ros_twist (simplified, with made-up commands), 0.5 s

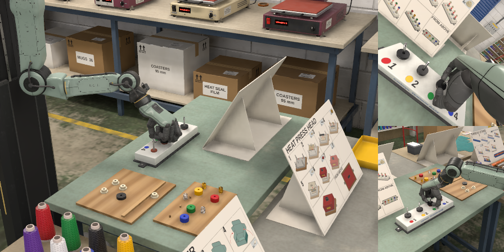R 462 196 41, 0 0 -100, 99 17 0, 14, tips 23 32 129, 23 78 131, 8 53 80, -13 50 70. Base. Camera 1587 -1248 988, -52 74 -43, 82 57 -2

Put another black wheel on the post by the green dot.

twist: {linear: {x: 0.001, y: 0.000, z: -0.005}, angular: {x: 0.00, y: 0.00, z: 0.00}}
gripper: {position: 0.013}
thumb: {thumb_x: -0.002, thumb_y: -0.003, thumb_z: 0.000}
index: {index_x: 0.000, index_y: 0.002, index_z: 0.001}
middle: {middle_x: 0.000, middle_y: 0.000, middle_z: 0.007}
ring: {ring_x: 0.000, ring_y: -0.003, ring_z: 0.008}
cmd_vel: {linear: {x: 0.000, y: 0.000}, angular: {z: 0.000}}
